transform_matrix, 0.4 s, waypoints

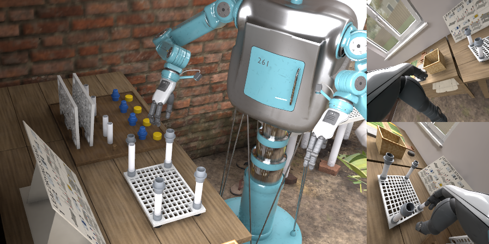R 404 -260 214, -1 3 -100, 100 3 0, 46, tips 15 16 125, 21 77 125, 4 77 125. L 387 272 310, 0 0 -100, -100 0 0, 96, tips 15 12 123, 21 -106 124, 4 -106 125. Base. Camera 1481 524 1037, -71 -46 -53, -58 81 7
right matrix: -0.029 1.000 -0.006 0.404 0.999 0.029 0.025 -0.260 0.025 -0.005 -1.000 0.214; gripper: 0.046; thumb: 0.015 0.016 0.125; index: 0.021 0.077 0.125; middle: 0.004 0.077 0.125
left matrix: 0.000 -1.000 0.000 0.387 -1.000 0.000 -0.001 0.272 0.001 0.000 -1.000 0.310; gripper: 0.096; thumb: 0.015 0.012 0.123; index: 0.021 -0.106 0.124; middle: 0.004 -0.106 0.125
base: 0.000 0.000 0.000

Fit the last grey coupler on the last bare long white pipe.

right matrix: 0.399 0.917 -0.007 0.382 0.917 -0.399 0.006 -0.395 0.003 -0.008 -1.000 0.130; gripper: 0.047; thumb: 0.015 0.015 0.125
left matrix: 0.000 -1.000 0.000 0.387 -1.000 0.000 0.000 0.272 0.000 0.000 -1.000 0.310
